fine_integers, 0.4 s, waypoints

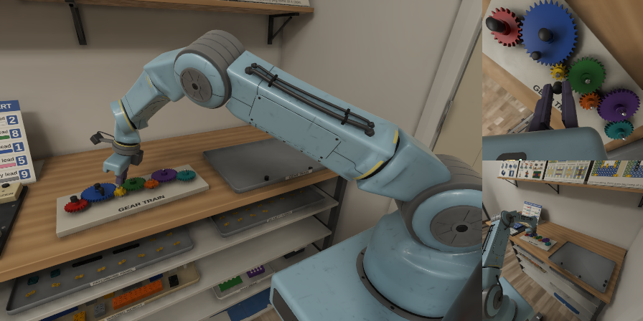R 635 422 85, 15 26 -95, 86 -50 0, 15. Camera -67 413 455, 79 -42 -45, -47 -88 1
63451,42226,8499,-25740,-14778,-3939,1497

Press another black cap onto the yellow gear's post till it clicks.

64281,43369,7899,-25745,-14783,-3942,6
